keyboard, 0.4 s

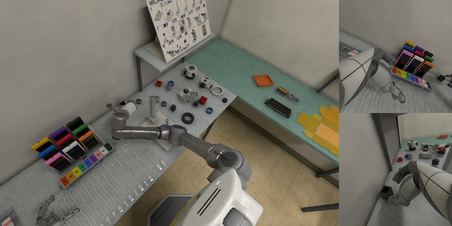R -224 897 638, -44 72 53, 75 -2 66, 50, tips 13 17 134, 26 84 136, 7 84 135, -11 43 71. L -390 846 75, 27 50 83, 95 0 -31, 104, tips 9 10 133, 26 -112 135, 7 -113 135, -11 -44 71. Base. Camera 995, 6 83 55, 100 -7 0

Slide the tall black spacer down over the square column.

R> d2 f4 e3 j1
